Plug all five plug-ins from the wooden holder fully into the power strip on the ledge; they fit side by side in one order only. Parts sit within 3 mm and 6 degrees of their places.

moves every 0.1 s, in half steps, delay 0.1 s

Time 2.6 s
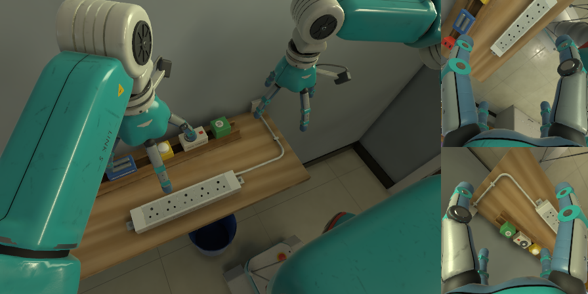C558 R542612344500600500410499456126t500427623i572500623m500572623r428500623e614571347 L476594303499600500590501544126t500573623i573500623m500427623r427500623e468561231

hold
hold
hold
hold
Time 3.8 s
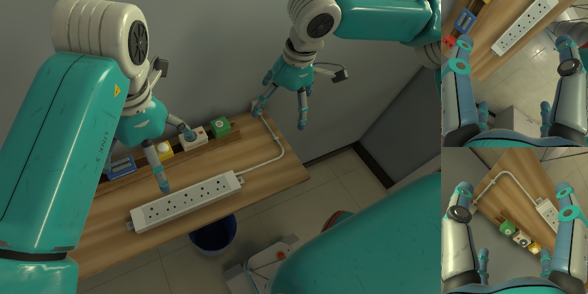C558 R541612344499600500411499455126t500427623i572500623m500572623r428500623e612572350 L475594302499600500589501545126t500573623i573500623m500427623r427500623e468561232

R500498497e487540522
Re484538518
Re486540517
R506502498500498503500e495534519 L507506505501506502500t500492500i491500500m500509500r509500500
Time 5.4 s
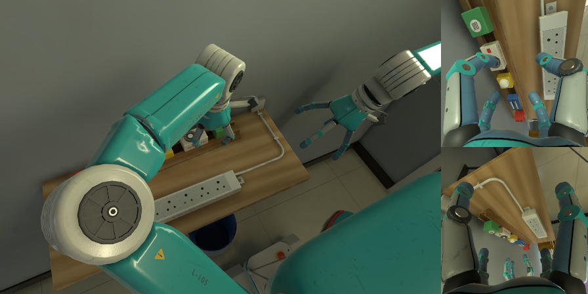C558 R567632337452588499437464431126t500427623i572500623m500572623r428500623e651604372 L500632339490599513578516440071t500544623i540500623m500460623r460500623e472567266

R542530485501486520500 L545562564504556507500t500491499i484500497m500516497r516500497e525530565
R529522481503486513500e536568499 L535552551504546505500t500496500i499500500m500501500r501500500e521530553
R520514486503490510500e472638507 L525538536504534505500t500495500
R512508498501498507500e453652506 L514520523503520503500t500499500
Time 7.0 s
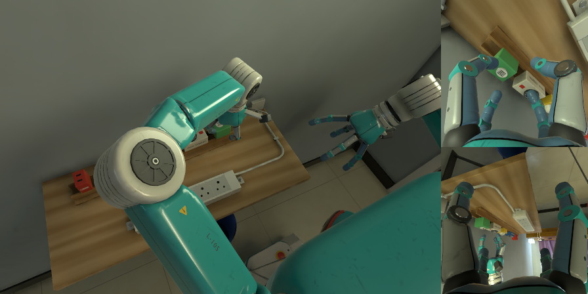C558 R576639334439579494451456425126t500427623i572500623m500572623r428500623e658638372 L511647354491598520544522413061t500537623i537500623m500463623r463500623e478576283

L495520528
L491530539500502500500
L491532542
L493534532
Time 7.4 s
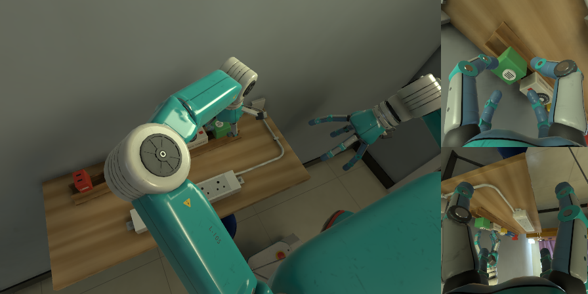C558 R576639334439579495451456425126t500427623i572500623m500572623r428500623e658638372 L509652360491598520543521412061t500537623i537500623m500463623r463500623e479579287

L497534521
L498532510
L500526503
L502514499
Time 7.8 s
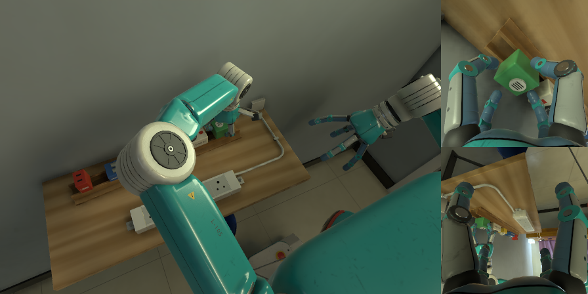C558 R576639334439579495451456425126t500427623i572500623m500572623r428500623e658637372 L508660364491598520543522412061t500537623i537500623m500463623r463500623e481585292

hold
L500498497
hold
Lt500496500i496500500m500504500r504500500
Lt500488500i488500500m500512500r512500500
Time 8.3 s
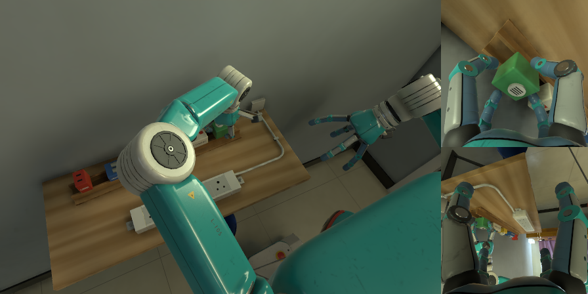C558 R576639334439579494451456425126t500427623i572500623m500572623r428500623e658638372 L508661364491598520543522412061t500537623i537500623m500463623r463500623e480586292

Li488500500m500512500r512500500
Lt500488500i488500500m500512500r512500500
Lt500493497i486500495m500513495r513500495
Lt500480489i468500482m500530483r531500482
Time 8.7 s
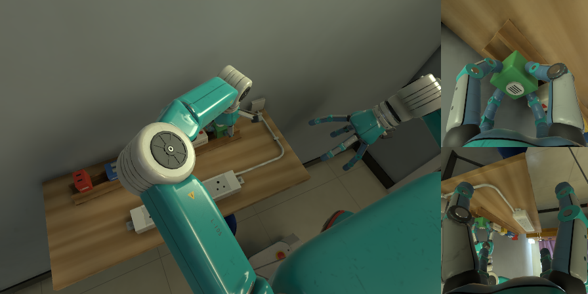C558 R576639334439579495451456425126t500427623i572500623m500572623r428500623e658638372 L508661364491598520543522412044t500528624i530500625m500471624r470500625e480586292

L500496500t500469480i456500467m500543468r544500467
L502478499
L503458497i457500468
L502434496r543500469
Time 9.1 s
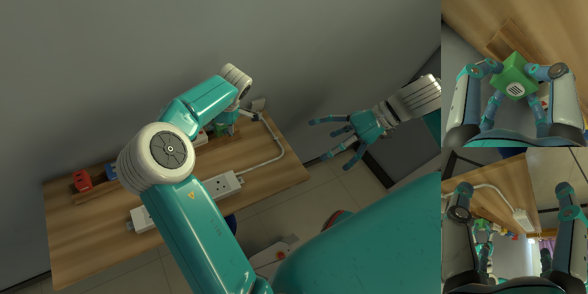C558 R576639334439579494451456425126t500427623i572500623m500572623r428500623e658638372 L508659364491598520543522412040t500527622i528500623m500473622r472500622e480586292

L503422495e507466484
L509430480e505462478
L516448463e498464473
L516470460
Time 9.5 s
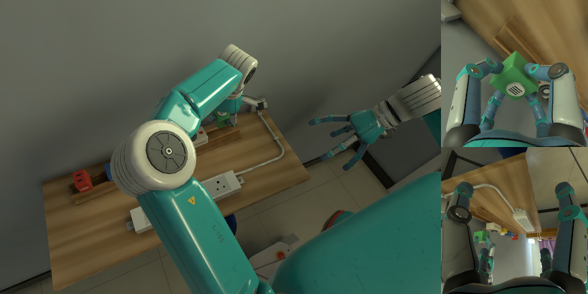C558 R576639334439579494451456425126t500427623i572500623m500572623r428500623e658638372 L510645362491598520543522413040t500526622i528500623m500473622r472500622e481579288

L514488467
L510496481
hold
hold
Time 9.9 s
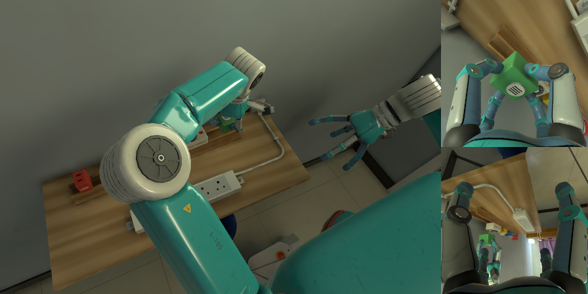C558 R576639334439579494451456425126t500427623i572500623m500572623r428500623e658638372 L512642356491598520543522413040t500526622i528500623m500473622r472500622e480575284

hold
L494500490500484500500
L486500477500464500500
L479500465500444500500
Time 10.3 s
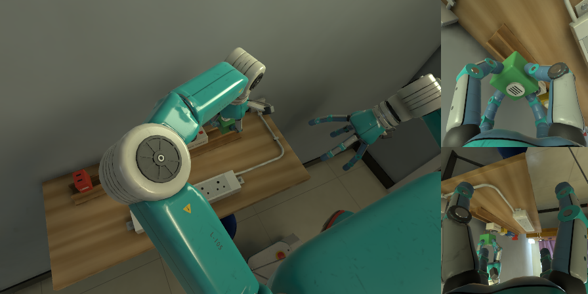C558 R576639334439579494451456425126t500427623i572500623m500572623r428500623e658638372 L511643355490598519550522416040t500526622i528500623m500473622r472500622e480575284

L473502458500428500500
L469502453500420500500e505474478
L466502450500416500500e506474476
L468502449500412500500e502478477
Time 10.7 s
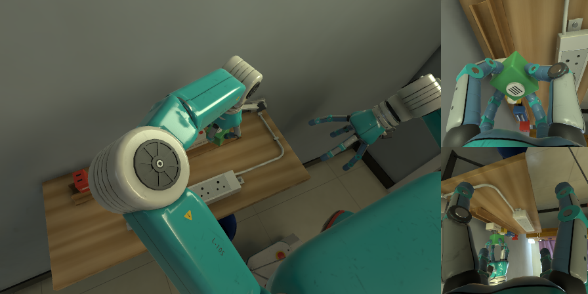C558 R576639334439579494451456425126t500427623i572500623m500572623r428500623e658638372 L504644346482598511586521454040t500526622i528500623m500473622r472500622e480570279

L468504449500412500500e499484480
L466502450500414500500e496484480
L466502450500414500500e494488477
L467502452500412500500e491490476
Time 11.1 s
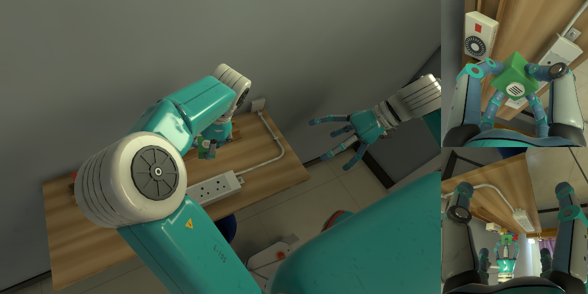C558 R576639334439579494451456425126t500427623i572500623m500572623r428500623e658638372 L497645335479598498597521515040t500526622i528500623m500473622r472500622e480566275

L466504450500412500500e489492475
L466502450500414500500e481496471
L466504450500414500500e463510468
L466504450500414500500e451522463
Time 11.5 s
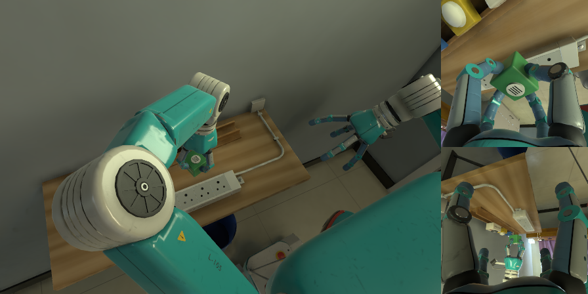C558 R576639334439579494451456425126t500427623i572500623m500572623r428500623e658638372 L489646324484598486568521570040t500526622i528500623m500473622r472500622e477565269

L465504449500414500500e448526457
L465502449500414500500e453524450
L466502450500414500500e454526448
L469504453500420500500e460526445
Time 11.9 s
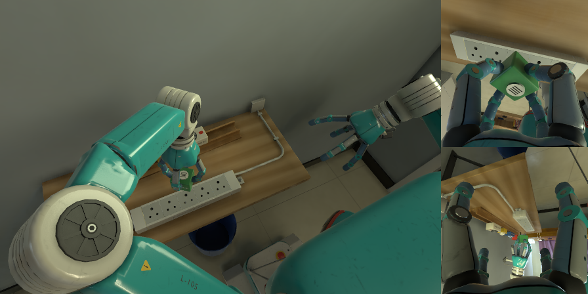C558 R576639334439579494451456425126t500427623i572500623m500572623r428500623e658638372 L482647314496598480512520597040t500526622i528500623m500473622r472500622e466569259

L470502458498428501500e464528447
L477500467498444501500e473522458
L485498479500462500500e484512469
L493498488500482500500e494504484
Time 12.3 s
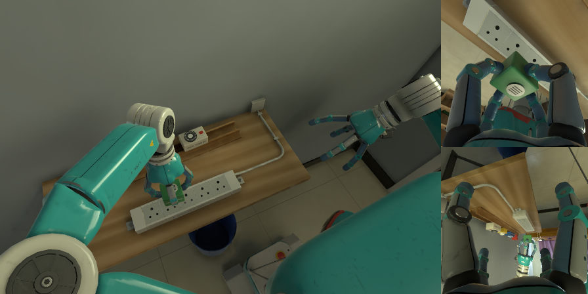C558 R576639334439579495451456425126t500427623i572500623m500572623r428500623e658637372 L476648306506598480465520592040t500526622i528500623m500473622r472500622e459575248

L499498496500494500500e499500496
hold
L502498499
L500500497
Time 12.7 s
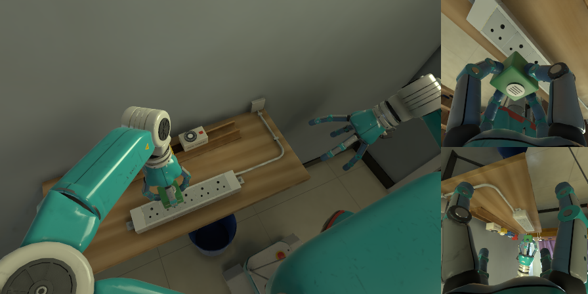C558 R576639334439579495451456425126t500427623i572500623m500572623r428500623e658637372 L476648305507598481461520590040t500526622i528500623m500473622r472500622e458575246

L496512498
L492524499501502502500
L494530499
L499526498
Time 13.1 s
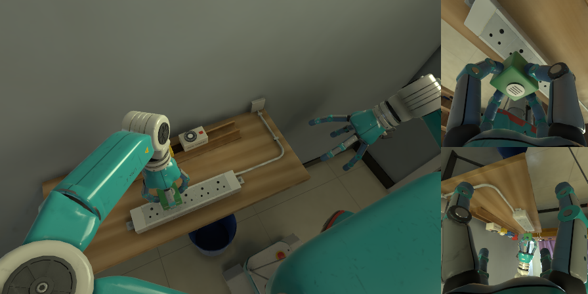C558 R576639334439579494451456425126t500427623i572500623m500572623r428500623e658638372 L474652305507598481461520590040t500526622i528500623m500473622r472500622e457576247

L500518500i457501468r543501469
L500512500
L502508499
L500506497
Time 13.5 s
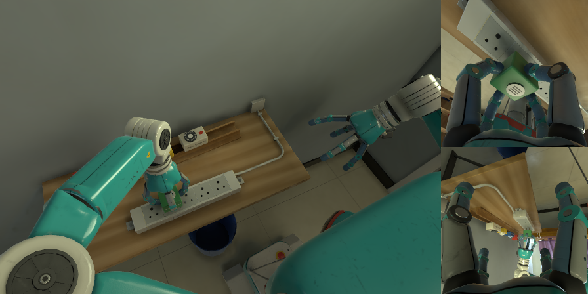C558 R576639334439579495451456425126t500427623i572500623m500572623r428500623e658638372 L474657305506598481461520590040t500526622i528500623m500473622r472500622e457578248

hold
hold
L502500499
hold
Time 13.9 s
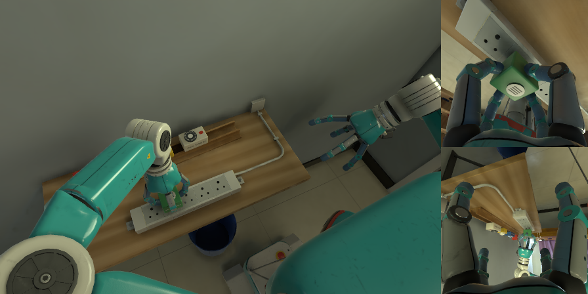C558 R576639334439579495451456425126t500427623i572500623m500572623r428500623e658638372 L474657305506598481461520590040t500526622i528500623m500473622r472500622e456578248

hold
L500504497
L500508497
L499510498
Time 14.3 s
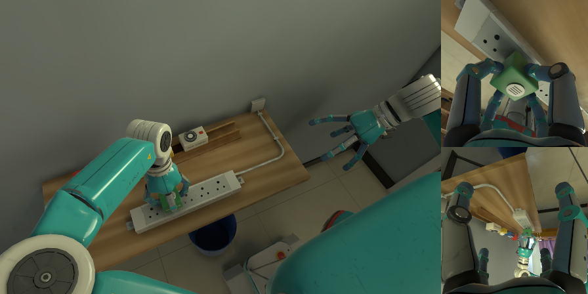C558 R576639334439579495451456425126t500427623i572500623m500572623r428500623e658638372 L474658305506598481461520590040t500526622i528500623m500473622r472500622e456578248

L500512497
L500514497e491516502
L500514497i457501468m500541471r543501469e490518501
L500516497i457501468r543501469
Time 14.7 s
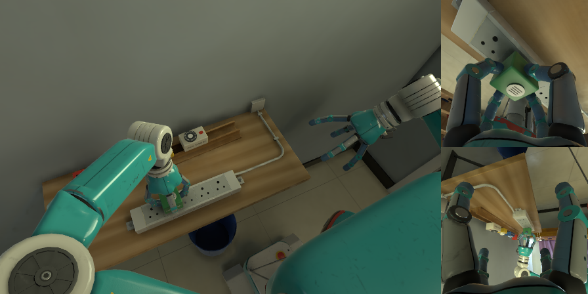C558 R577639334439579495451456425126t500427623i572500623m500572623r428500623e658638372 L475660305506598482461519590040t500526622i528500622m500473622r472500622e456580249

L500520497i457501468r543501469
L500522497i457501468r543501469
L499524496
L499524496i457500470m500541470
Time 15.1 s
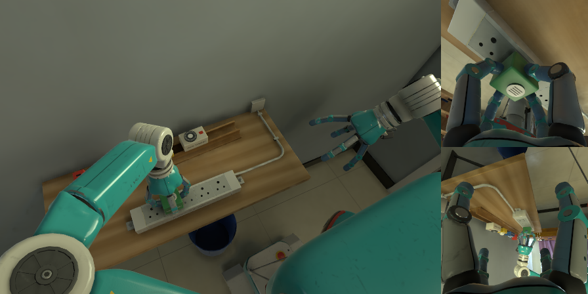C558 R577639334439579495451456425126t500427623i572500623m500572623r428500623e658638372 L475661305506598481461520590040t500526622i528500622m500473622r472500622e455581249

L499526498
L498498501500500500500
L497498500
hold
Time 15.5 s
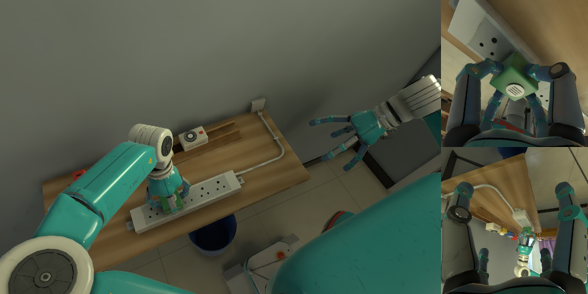C558 R576639334439579494451456425126t500427623i572500623m500572623r428500623e658638372 L474661305506598482461519590040t500526621i528500622m500473622r472500622e455581249

L500500500
hold
hold
L499502498499500498500t500477488i465500479m500534480r535500480
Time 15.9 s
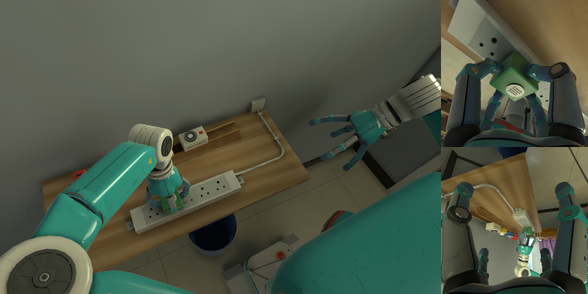C558 R576639334439579495451456425126t500427623i572500623m500572623r428500623e658638372 L475661305506598482461519590040t500526621i528500622m500473622r472500622e455581249

Lt500492497i486500496m500513496r514500496
L499500498t500501500i500500501m500499500r500500501
L499494498t500502500i502500500m500498500r499500500
L499476498t500503500i503500500m500497500r498500500
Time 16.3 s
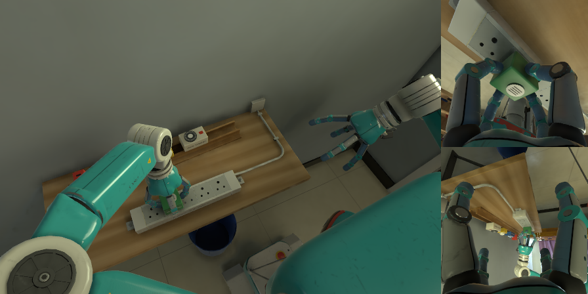C558 R576639334439579495451456425126t500427623i572500623m500572623r428500623e658638372 L474661305507598482461520590044t500528622i530500623m500471623r470500623e455582249

L500454503500498500500t500503500i503500500m500497500r497500500
L495440519503476503500t500507501i506500500m500493500r495500500
L492442538505448506500t500506501i506500500r495500500
L488464554506428508500e517480520
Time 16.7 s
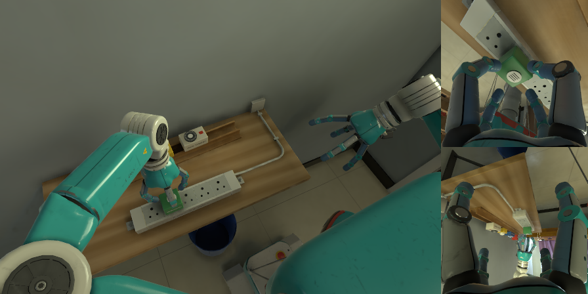C558 R576639334439579495451456425126t500427623i572500623m500572623r428500623e658637372 L473652308507598484449518584053t500533622i534500623m500467623r466500623e456579247

L484488562509418508500t500502501e517484530
L484500565509414508500
L484502565509412511500
L484502565509412511500t500501500e514500538
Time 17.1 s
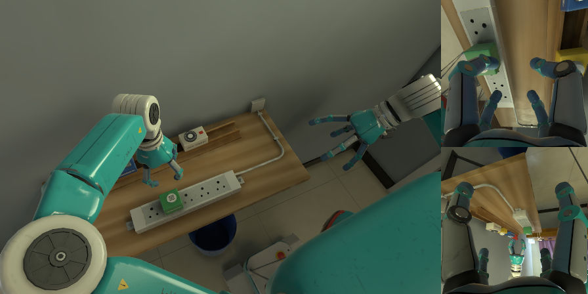C558 R576639334439579495451456425126t500427623i572500623m500572623r428500623e658637372 L470650322508600495409510541060t500537623i537500623m500463623r463500623e459576253

L486502564511412509500e512504539
L486504561509416508500
L488502554508424509500
L491500542506442508500e516502531
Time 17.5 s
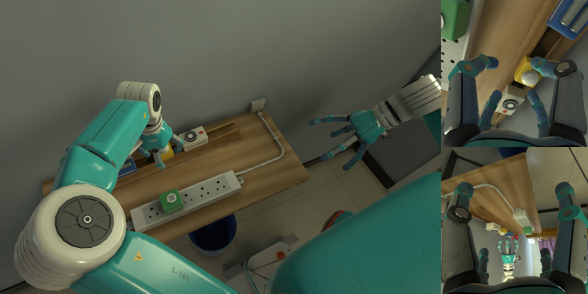C558 R576639334439579495451456425126t500427623i572500623m500572623r428500623e658637372 L467651336502600504402502480061t500537623i537500623m500463623r463500623e462576262

L495498528505460503500e504510520
L497498513503480500500e498510510
L500496503501494502500
hold
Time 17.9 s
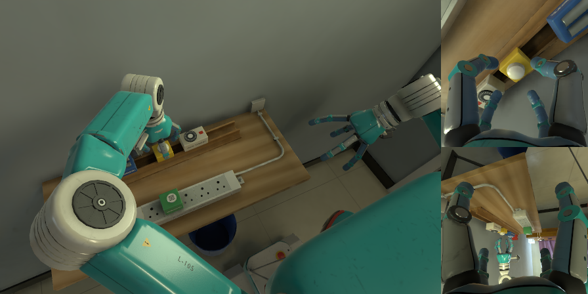C558 R576639334439579495451456425126t500427623i572500623m500572623r428500623e658637372 L466651341498600507410501456061t500537623i537500623m500463623r463500623e464577267

hold
L497516503
L494536508499502498500
L495546509
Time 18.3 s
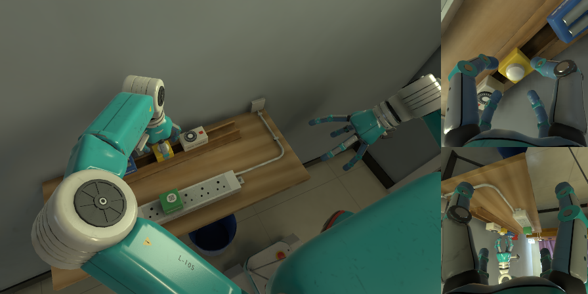C558 R576639334439579495451456425126t500427623i572500623m500572623r428500623e658637372 L465654342497600507410501456061t500537623i537500623m500463623r463500623e464578267

L496544508497500500500
L497536503
L500528500
L502516499
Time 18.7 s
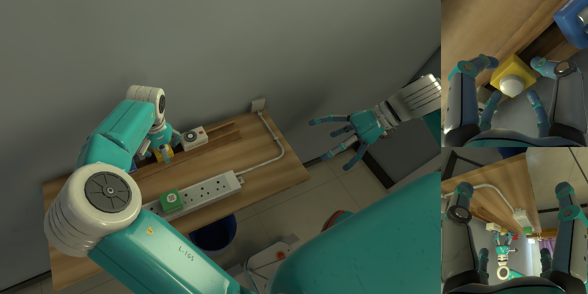C558 R576639334439579495451456425126t500427623i572500623m500572623r428500623e658638372 L464663343498600505410500457061t500537623i537500623m500463623r463500623e464582272

hold
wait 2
Lt500492500i492500500m500508500r508500500
Lt500488500i488500500m500511500r512500500
Lt500488500m500511500r512500500
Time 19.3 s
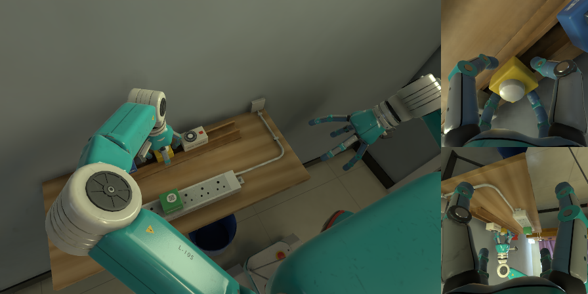C558 R576639334439579495451456425126t500427623i572500623m500572623r428500623e658638372 L464665343498600506410500457059t500536623i536500623m500464623r464500623e463583272

Lt500492500i492500500m500508500
Lt500488495i484500493m500518493r516500493
Lt500475486i467500480m500535479r533500480
Lt500467478i457500467m500545466r542500467
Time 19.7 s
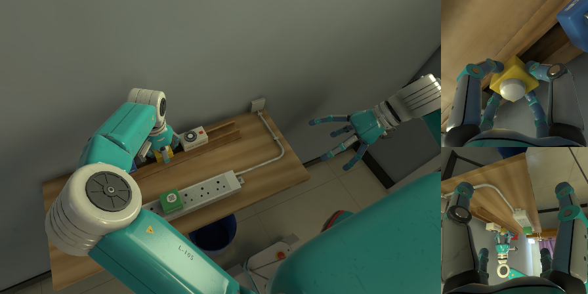C558 R576639334439579495451456425126t500427623i572500623m500572623r428500623e658638372 L464664343498600506410500457046t500529624i528500623m500470624r472500624e463583272

Li459500469m500544468r541500469
L500484497t500468480i459500470m500543469r540500470
L500460497t500469481r540500471
L505434496500508500500i460500471
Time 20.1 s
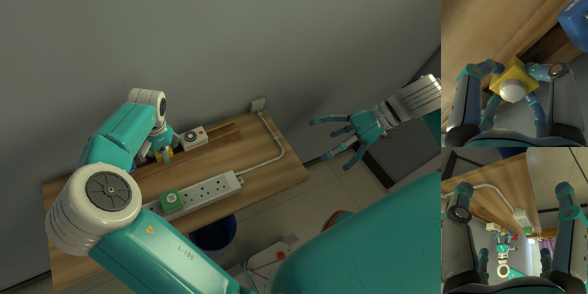C558 R576639334439579494451456425126t500427623i572500623m500572623r428500623e658638372 L464664343498600505410500457043t500527622i526500622m500471622r474500622e463583272

L511416491500524500500
L514424483502546499500
L521452475502570499500
L527478470500584500500
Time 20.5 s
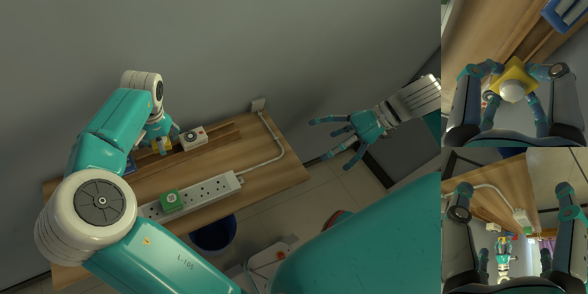C558 R576639334439579494451456425126t500427623i572500623m500572623r428500623e658637372 L466649342499600506404501473043t500527622i526500622m500471622r474500622e464578267

L530492470500588500500
L530496470500588500500e488502476
L527496470502588499500e489502478
L530496470502588499500
